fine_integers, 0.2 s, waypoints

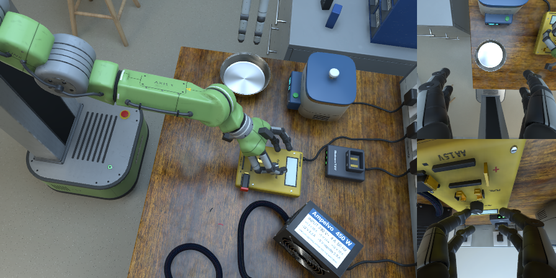R 755 -203 66, 71 -12 -69, 16 99 -1, 49, tips 18 -34 147, 18 31 147, -18 31 147, -18 -31 147. L 630 79 260, 0 0 -100, 0 -100 0, 126, tips 18 74 147, 18 -74 147, -18 -74 147, -18 74 147. Camera 609 -541 894, -5 40 -92, 99 15 2
75494,-20274,6624,1792,23312,-844,4898,1801,-3447,14727,1842,3051,14682,-1842,3051,14682,-1842,-3054,14682,63029,7873,26001,-31402,-5,24,12610,1842,7401,14657,1842,-7409,14653,-1842,-7409,14653,-1842,7409,14653

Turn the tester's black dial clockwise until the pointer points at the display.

75125,-20121,6467,1854,23335,-769,3303,1903,-2502,14579,1842,3087,14688,-1842,3087,14688,-1842,-3089,14688,63045,7890,25975,-31411,-5,15,12610,1842,7402,14656,1842,-7410,14652,-1842,-7410,14652,-1842,7410,14652
